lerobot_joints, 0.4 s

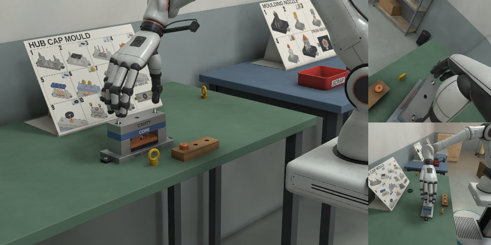R joints -13 27 88 20 80 -126, 588 270 135, 0 3 -100, -15 99 3, 132, tips 17 -7 174, 28 149 176, 9 143 177, -16 144 174, -39 146 147. Torso joints 490. Base. Camera -550 1365 608, 63 -71 -32, -75 -67 -1
{"j1.pos": -13.1, "j2.pos": 26.5, "j3.pos": 88.3, "j4.pos": 19.6, "j5.pos": 80.2, "j6.pos": -125.9, "grip.pos": 97, "thumb_x.pos": 16.8, "thumb_y.pos": -7.2, "thumb_z.pos": 173.7, "index_x.pos": 27.6, "index_y.pos": 148.6, "index_z.pos": 175.5, "middle_x.pos": 8.6, "middle_y.pos": 142.7, "middle_z.pos": 176.9, "ring_x.pos": -16.1, "ring_y.pos": 144.1, "ring_z.pos": 174.0, "little_x.pos": -39.4, "little_y.pos": 145.8, "little_z.pos": 146.6, "t1.pos": 489.9, "forward.pos": 0.0, "left.pos": 0.0, "turn_left.pos": 0.0}

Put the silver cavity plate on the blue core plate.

{"j1.pos": -13.1, "j2.pos": 26.8, "j3.pos": 88.4, "j4.pos": 19.7, "j5.pos": 79.9, "j6.pos": -126.0, "grip.pos": 75, "thumb_x.pos": 21.5, "thumb_y.pos": 13.7, "thumb_z.pos": 180.5, "index_x.pos": 29.7, "index_y.pos": 133.6, "index_z.pos": 181.5, "middle_x.pos": 5.6, "middle_y.pos": 140.7, "middle_z.pos": 178.9, "ring_x.pos": -17.8, "ring_y.pos": 146.5, "ring_z.pos": 173.1, "little_x.pos": -39.8, "little_y.pos": 148.0, "little_z.pos": 145.4, "t1.pos": 489.6, "forward.pos": -0.1, "left.pos": -0.1, "turn_left.pos": 0.0}
